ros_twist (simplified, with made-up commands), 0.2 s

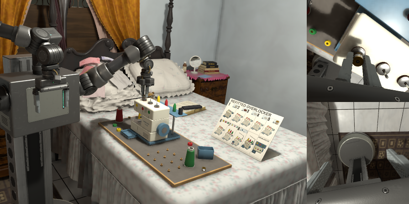R 371 -110 1119, 0 0 -100, 0 -100 0, 110. L 118 676 970, 0 0 -100, 99 14 0, 20. Base. Camera 1430 -672 1529, -64 70 -30, 72 69 7

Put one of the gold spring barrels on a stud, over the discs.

right_twist: {linear: {x: 0.000, y: 0.000, z: 0.000}, angular: {x: 0.00, y: 0.00, z: 0.00}}
right_gripper: {position: 0.110}
left_twist: {linear: {x: 0.001, y: -0.005, z: -0.029}, angular: {x: 0.00, y: 0.00, z: 0.00}}
left_gripper: {position: 0.000}
cmd_vel: {linear: {x: 0.000, y: 0.000}, angular: {z: 0.00}}
